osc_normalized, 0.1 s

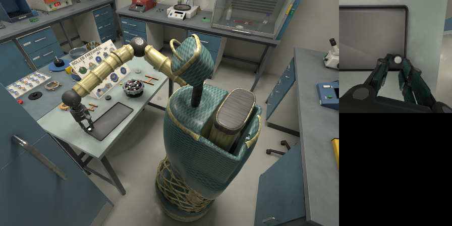R 592 316 40, 0 0 -100, 23 97 0, 28. Base. Camera -163 536 837, 38 -56 -74, -82 -57 2

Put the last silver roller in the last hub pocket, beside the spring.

[0.002, 0.000, 0.003, 0.000, 0.000, 0.000, 0.82, 0.000, 0.000, 0.000]
